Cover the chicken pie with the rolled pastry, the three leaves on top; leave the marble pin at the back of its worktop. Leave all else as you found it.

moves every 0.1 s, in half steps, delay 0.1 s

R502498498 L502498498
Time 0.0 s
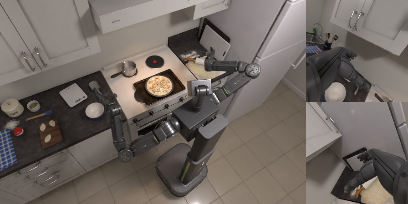C555 R606775569459522588591500542080t513490603i518589604m503590605r489590602l476588586e668752490 L417766460494530595598519500081t513510603i518411604m503411605r489410602l476412586e457816372

R502494498 L502492498
R502480498e500482500 L502480498e500482500
R502462498e500464500 L502462498e500464500
R502444498e500450498 L503444496e500446500
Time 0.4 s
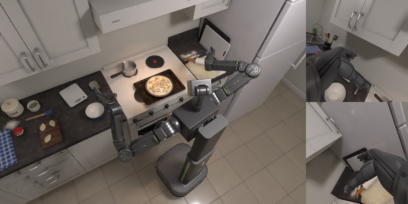C555 R606772570459522588591500542080t513490603i518589604m503590605r489590602l476588586e668750490 L417763460494530595598519500081t513510603i518411604m503411605r489410602l476412586e457813372

R502438498e500446498 L502438498e498438498
R502440498e500446498 L502438498e498440498
R502444498e500446500 L502444498e500444500
R502452498e500448502 L502452498e502454502
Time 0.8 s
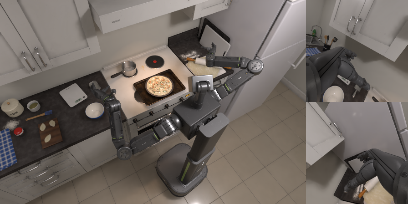C555 R606762569459522588591500542080t513490603i518589604m503590605r489590602l476588586e668741489 L417752460494530595598519500081t513510603i518411604m503411605r489410602l476412586e456802371

R502466498e499456506 L502466498e504468503
L502482498
hold
hold
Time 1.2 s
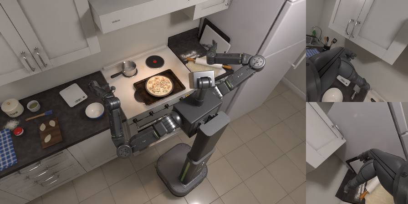C555 R606758569459522588591500542080t513490603i518589604m503590605r489590602l476588586e668735490 L417748460494530595598519500081t513510603i518411604m503411605r489410602l476412586e457799372

hold
R502500498500500502500
R496510501495498507500
R483528506484492516500
R466554513469486532500e504526531
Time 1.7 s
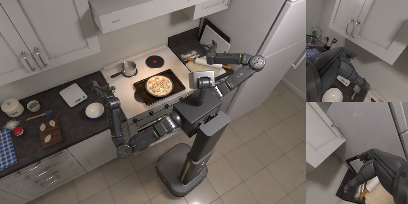C555 R605760570457523587590505543080t513490603i518589604m503590605r489590602l476588586e668736491 L417748460494530595598519500081t513510603i518411604m503411605r489410602l476412586e457799372

R443578516453480548500e504542545
R418596511438476568500e504558559
R393604501425472586500e504580569
R369598486414470607500e502598573
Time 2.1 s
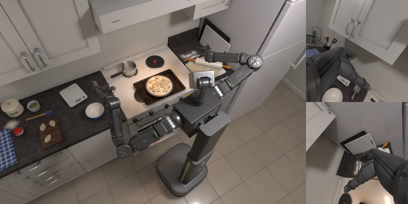C555 R592776572436530571574550545080t513490603i518589604m503590605r489590602l476588586e669746501 L417748460494530595598519500081t513510603i518411604m503411605r489410602l476412586e457799372

R352576473403472628500e498620574
R347540469393478647500e492636570
R352498473380488665500e483652560
R373460482366500679500e477664547
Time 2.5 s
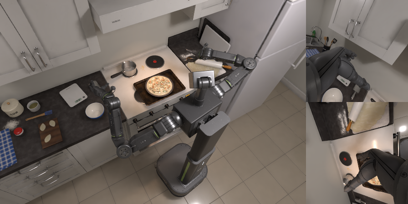C555 R565784567413501550502600501080t513490603i518589604m503590605r489590602l476588586e668767513 L417748460494530595598519500081t513510603i518411604m503411605r489410602l476412586e457799372

R410440495353516685500e474664529
R457444516342526680500e477654507
R509468540335534671500
R554508562332542658500
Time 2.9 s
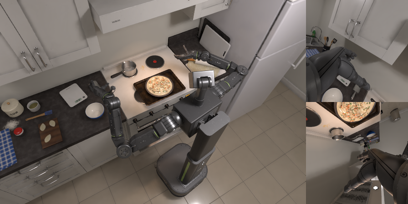C555 R554775569440474576420520443080t513490603i518589604m503590605r489590602l476588586e665792516 L417748460494530595598519500081t513510603i518411604m503411605r489410602l476412586e457799372

R590554575334548646500e493628449
R613600576342554635500e497612437
R624638564352560623500e498598429
R625662542366562606500e500582427
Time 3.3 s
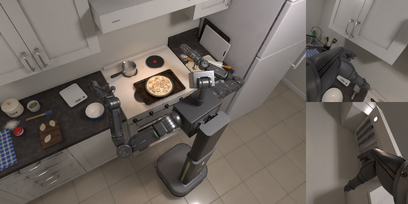C555 R572789583471523593439421501080t513490603i518589604m503590605r489590602l476588586e664812507 L417748460494530595598519500081t513510603i518411604m503411605r489410602l476412586e457799372

R619670517380562590500e502568430
R606664493397560572500e501554436
R588644476413554557500e502540444
R567616469434544541500e500528456
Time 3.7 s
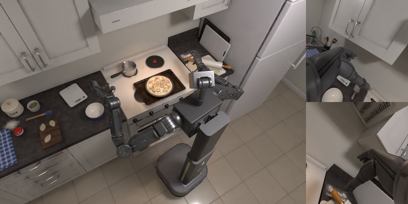C555 R591819583478566572491425566080t513490603i518589604m503590605r489590602l476588586e664823495 L417748460494530595598519500081t513510603i518411604m503411605r489410602l476412586e457799372

R546582472454532528500e500518470
R527546482474518515500e500510484
R514520490487508506500e499504494
hold
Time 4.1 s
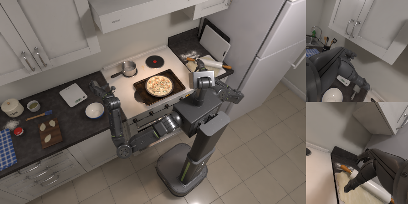C555 R596830580478577560509440580080t513490603i518589604m503590605r489590602l476588586e664825491 L417748460494530595598519500081t513510603i518411604m503411605r489410602l476412586e457799372

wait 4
R502498498
hold
hold
R502498498 L509510505497502506500
L516524516492506511500
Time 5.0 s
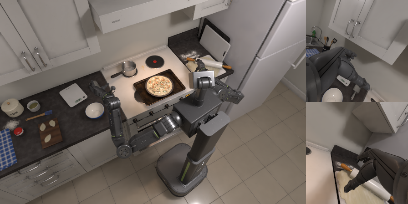C555 R597830579478577559510441580080t513490603i518589604m503590605r489590602l476588586e664825490 L417748460494530595598519500081t513510603i518411604m503411605r489410602l476412586e457799372

R502498498 L524544530485510518500
L533560539480512526500
L538572546478514529500
L541578550475516531500
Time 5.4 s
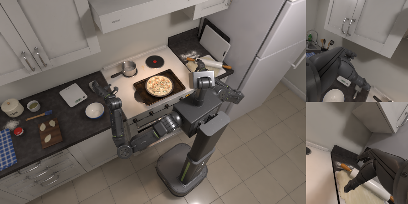C555 R597830579478577559510441580080t513490603i518589604m503590605r489590602l476588586e665825490 L421756465495537593595530493081t513510603i518411604m503411605r489410602l476412586e458803372

L543578550473518533500
L543578552473518533500
L543580552473518533500
L543580552475516533500e502502498
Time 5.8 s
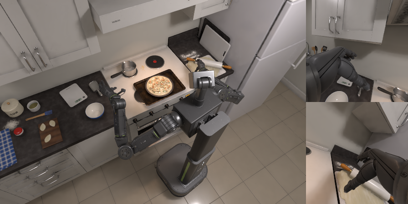C555 R597830579478577559510441580080t513490603i518589604m503590605r489590602l476588586e665825490 L428771474496550586586546478081t513510603i518411604m503411605r489410602l476412586e460806372

L543580550475516533500e499500504
L543580550473516533500
L543580550473518533500
L543580552473518533500
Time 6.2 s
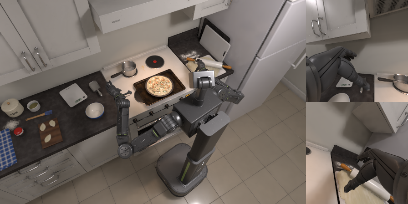C555 R597830579478577559510441580080t513490603i518589604m503590605r489590602l476588586e665825490 L435785483492562578573557462081t513510603i518411604m503411605r489410602l476412586e459807373

L543580552475518533500
L545580553475518533500
L545580553475516533500
L545580553473516533500
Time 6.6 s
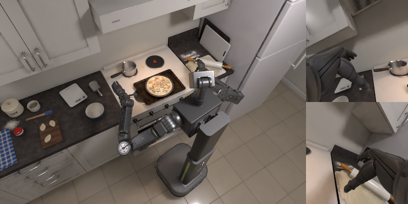C555 R597830579478577559510441580080t513490603i518589604m503590605r489590602l476588586e665825490 L442800492486571569556563446081t513510603i518411604m503411605r489410602l476412586e459812380

L543576550475516531500
L540572546476516529500
L533560537481514524500
L526546528485510518500
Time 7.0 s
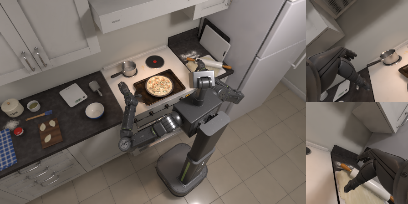C555 R597830579478577559510441580080t513490603i518589604m503590605r489590602l476588586e665825490 L449813501478577560539563432081t513510603i518411604m503411605r489410602l476412586e460817388

L516526516492506511500
hold
hold
hold
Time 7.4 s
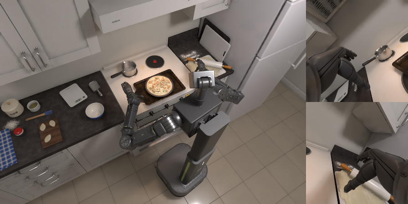C555 R597830579478577559510441580080t513490603i518589604m503590605r489590602l476588586e665825490 L452818504475579557532562428081t513510603i518411604m503411605r489410602l476412586e460819390

L500498498500500500500
hold
B500497500
B501488500
L502498498 B502476501
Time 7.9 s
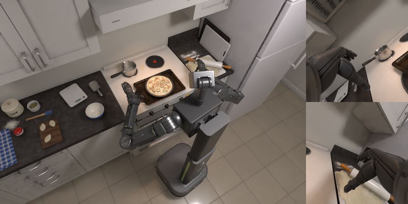C555 R598829580478577559510441580080t513490603i518589604m503590605r489590602l476588586e666825491 L452818505476579557532562428081t513510603i518411604m503411605r489410602l476412586e462819392

B504464501
B505454501
B505446501
B505442501
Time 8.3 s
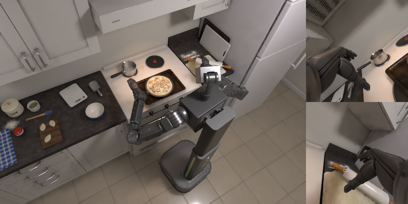C555 R612830594478578559510441580080t513490603i518589604m503590605r489590602l476588586e680825505 L467818518475579556532562428081t513510603i518411604m503411605r489410602l476412586e476819404

B505442502
B505444502
B505449501
B504457501
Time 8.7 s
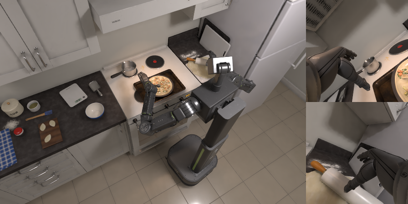C555 R631830610477577559509441581080t513490603i518589604m503590605r489590602l476588586e699825521 L486818534475579556532562428081t513510603i518411604m503411605r489410602l476412586e495819420

B503467501
B502478500
B501490500
hold
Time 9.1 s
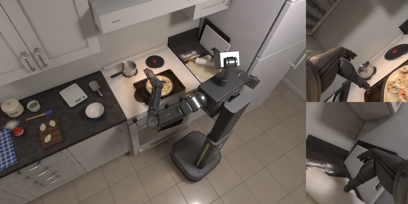C555 R638830618477578559509442581080t513490603i518589604m503590605r489590602l476588586e706825529 L494818541475579556532562428081t513510603i518411604m503411605r489410602l476412586e503819426

hold
hold
hold
hold
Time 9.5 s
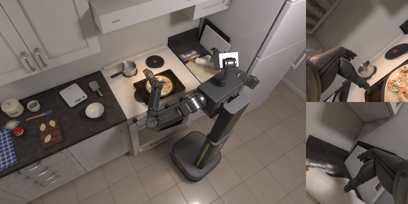C555 R637830617477577559509441580080t513490603i518589604m503590605r489590602l476588586e706825528 L492818540475579556533562428081t513510603i518411604m503411605r489410602l476412586e503819426

hold
hold
hold
R503508492494502501500
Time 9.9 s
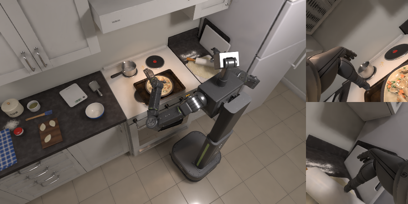C555 R638830617477577559509441580080t513490603i518589604m503590605r489590602l476588586e706825528 L493818540475579556533562428081t513510603i518411604m503411605r489410602l476412586e503819427

R508518489487506504500
R512534484479512507500
R513544480472516510500
R515550478470516512500
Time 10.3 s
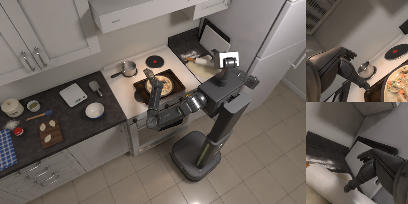C555 R639835615477582552516451585080t513490603i518589604m503590605r489590602l476588586e705826527 L493818540475579556532562428081t513510603i518411604m503411605r489410602l476412586e503819427

R515550476468516512500
R513542480472514510500e497506495
R510532483479512507500e498502500
R506520489
